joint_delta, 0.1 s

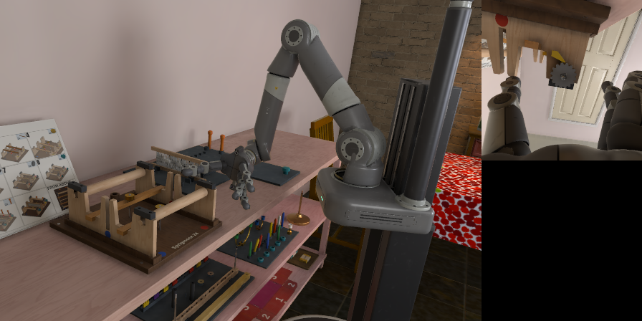R joints 37 35 9 138 60 90 63, 492 78 129, 47 87 -17, -88 45 -13, 152, tips 0 -92 176, 30 120 161, 0 90 178, -30 125 157. Torso joints 720. Base. Camera 374 1137 543, 4 -95 -30, -99 -6 9

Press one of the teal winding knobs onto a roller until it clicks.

R501494498500496499502500t500503500i500504496m500496500r500500500
